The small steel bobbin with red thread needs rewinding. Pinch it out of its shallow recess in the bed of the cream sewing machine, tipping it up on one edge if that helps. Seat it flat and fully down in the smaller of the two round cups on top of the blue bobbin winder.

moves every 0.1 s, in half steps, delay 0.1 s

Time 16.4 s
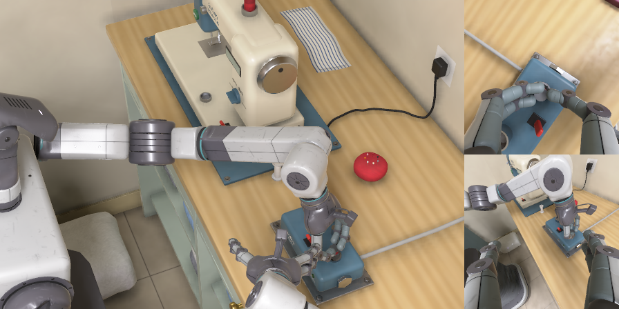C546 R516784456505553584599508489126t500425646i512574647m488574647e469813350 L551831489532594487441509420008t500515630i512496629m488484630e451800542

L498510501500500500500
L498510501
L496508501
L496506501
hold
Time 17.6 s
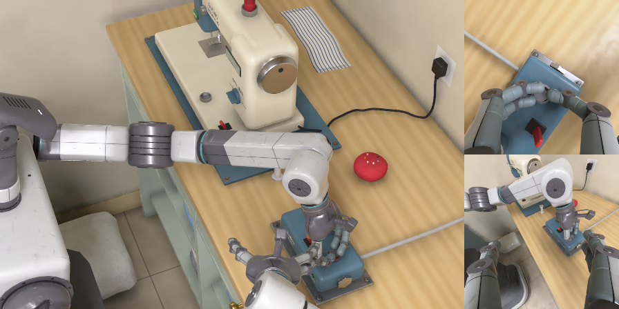C546 R515784456505554584599508489126t500425646i512574647m488574647e469813350 L551835489532594487441509420008t500515630i512496629m488484630e451802541

Lt500503500i500497500m500497500
Lt500504500i500496500m500496500
Lt500508500i500488501m500492501
Lt500508500i500487501m500495501
Lt500507500m500498500
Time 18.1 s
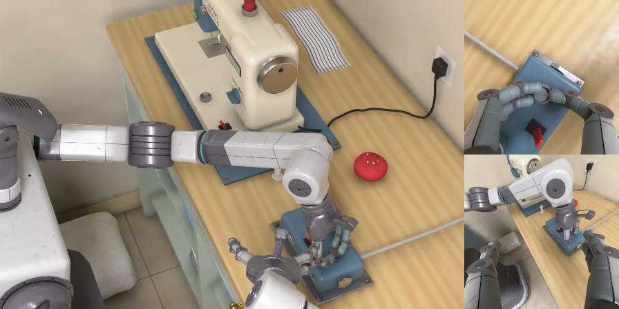C546 R515784456505553584599508489126t500425646i512574647m488574647e469813350 L551835490532594487441509420016t500519630i512491630m488480630e451802541

Lm500502500
Lt500498500
hold
L496492501t500496500
L496484501
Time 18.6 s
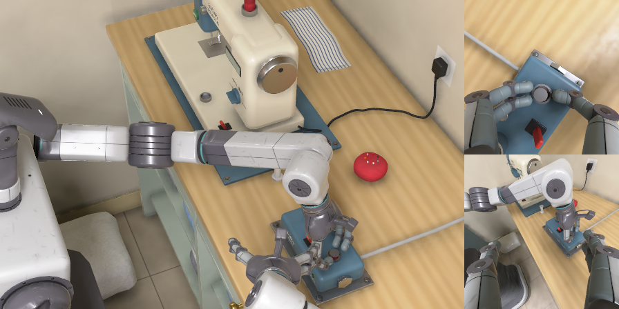C546 R515784456505554584599508489126t500425646i512574647m488574647e469813350 L551835489532594487441509420026t500523630i512480630m488479631e451802541

L493468504
L484454506499500496500
L473440509497500489500t500506500i500494500m500494500e494510529
L456430515494498484500t500512501i500488500m500489500e489524549
L441426519493498481500t500515505i500483507m500484507
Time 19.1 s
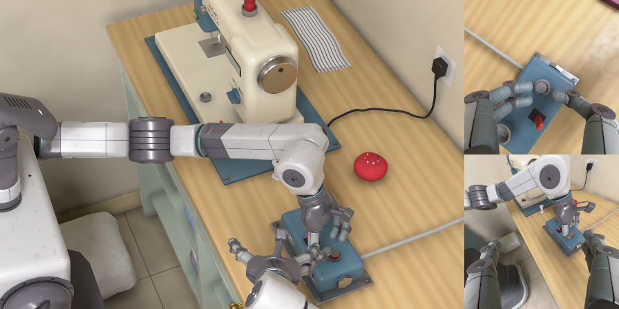C546 R516784456505553584599508489126t500425646i512574647m488574647e469813350 L548827490535593486441510420026t500522630i512479631m488479631e451802545

L432432521493498479500t500512506
L432442521495500482500t500507505i500492506m500492506
L436452520495500486500
L444462516497500489500i500499501
L450468515496498491500e484516527
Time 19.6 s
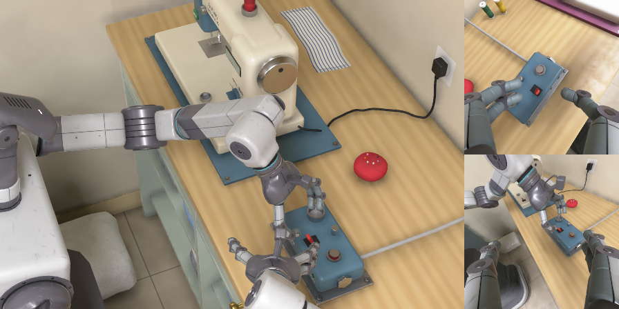C546 R515784456505553584599508489126t500425646i512574647m488574647e469813350 L533810495551584482445516418058t500538636i512463638m488463638e445808562

L464478511
Lt500501500
Lt500501501
L498498501
hold
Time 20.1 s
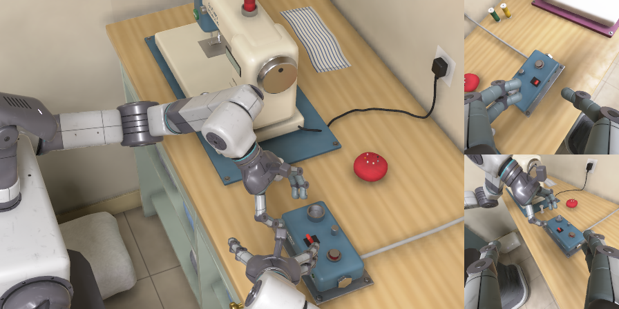C546 R515784456505554584599508489126t500425646i512574647m488574647e469813350 L526806497554582481446517417059t500538637i512462638m488462638e442811566

hold
hold
hold
hold
hold
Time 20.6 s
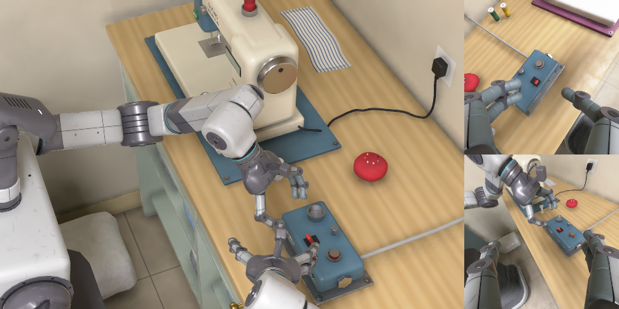C546 R515784456505554584599508489126t500425646i512574647m488574647e469813350 L526806497554582481446517417059t500539637i512462638m488462638e442811567

hold
hold
hold
hold
hold
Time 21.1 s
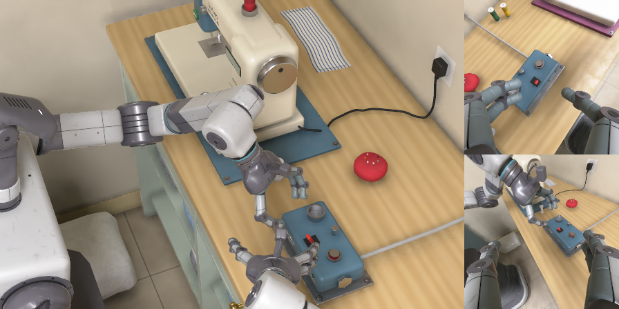C546 R515784456505554584599508489126t500425646i512574647m488574647e469813350 L526806497554582481446517417059t500539637i512462638m488462638e442811567

done
